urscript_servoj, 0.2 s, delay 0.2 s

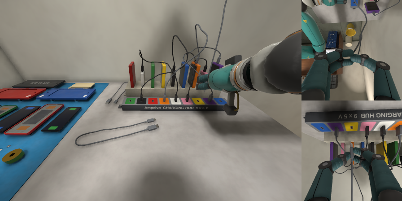R joints 65 60 -79 126 4 -79 6, 520 -191 117, 87 -5 -50, 3 100 -5, 2, tips 0 -9 144, 12 10 146, -12 8 147. L joints 116 10 -46 36 103 -83 -131, 512 -215 443, 0 -65 -76, 99 -9 8, 0, tips 0 6 130, 12 -4 131, -12 -3 130. Torso joints 484. Base. Head 0 33. Camera 197 0 260, 84 0 -54, 0 -100 0
servoj([1.1266, 1.0488, -1.3870, 2.1952, 0.0758, -1.3826, 0.1063]) # right
rq_move(252) # right
set_thumb([0.000, -0.009, 0.144]) # right
set_index([0.012, 0.010, 0.146]) # right
set_middle([-0.012, 0.008, 0.147]) # right
servoj([2.0186, 0.1748, -0.8001, 0.6279, 1.7908, -1.4444, -2.2928]) # left
rq_move(255) # left
set_thumb([0.000, 0.006, 0.130]) # left
set_index([0.012, -0.004, 0.131]) # left
set_middle([-0.012, -0.003, 0.130]) # left
set_torso([0.484])
set_base([0.000, 0.000, 0.0000])
set_head([-0.0011, 0.5759])

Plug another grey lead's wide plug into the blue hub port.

servoj([1.1157, 1.0857, -1.3873, 2.1977, 0.0666, -1.3300, 0.1055]) # right
rq_move(255) # right
set_thumb([0.000, 0.024, 0.121]) # right
set_index([0.012, -0.016, 0.131]) # right
set_middle([-0.012, -0.021, 0.129]) # right
servoj([2.0078, 0.1888, -0.8234, 0.6577, 1.8082, -1.4308, -2.1971]) # left
set_thumb([0.000, -0.001, 0.124]) # left
set_index([0.012, 0.002, 0.127]) # left
set_middle([-0.012, 0.002, 0.127]) # left
set_base([0.000, 0.000, -0.0001])
set_head([-0.0021, 0.5754])
